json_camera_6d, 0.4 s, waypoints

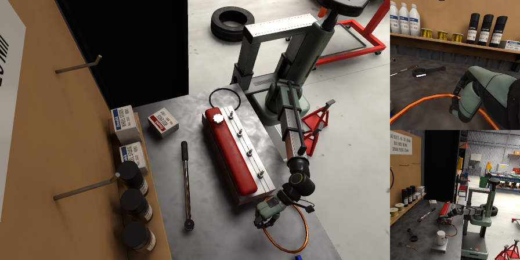R 264 384 876, -16 88 44, -96 -3 -30, 0, tips 17 35 107, 19 54 108, 7 44 63, -10 42 56. Camera 1011, 2 -54 -84
{"arm": {"position": [0.264, 0.384, 0.876], "rotation": [0.249, 0.472, -0.846, -0.955, -0.026, -0.295], "gripper": 0.000, "thumb": [0.017, 0.035, 0.107], "index": [0.019, 0.054, 0.108], "middle": [0.007, 0.044, 0.063], "ring": [-0.010, 0.042, 0.056]}}

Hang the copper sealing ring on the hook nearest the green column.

{"arm": {"position": [0.288, 0.345, 0.822], "rotation": [0.387, 0.507, -0.770, -0.810, -0.213, -0.547], "gripper": 0.000, "thumb": [0.020, 0.053, 0.095], "index": [0.023, 0.037, 0.096], "middle": [0.007, 0.045, 0.063], "ring": [-0.010, 0.043, 0.055]}}
